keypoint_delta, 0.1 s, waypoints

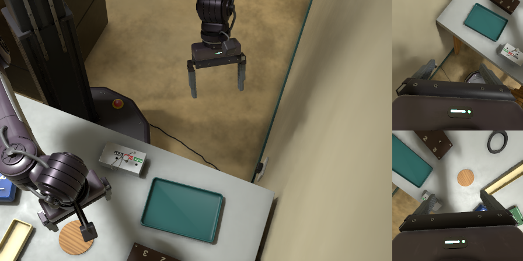R -154 894 232, 0 100 0, -82 0 -57, 110. L 142 918 555, 14 85 -52, -98 3 -21, 110. Base. Camera 1898, 9 90 43, 100 -10 0

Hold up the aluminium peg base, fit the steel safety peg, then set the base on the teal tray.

R500500500500501500500501500 L480498483497499499499497490 B500500500
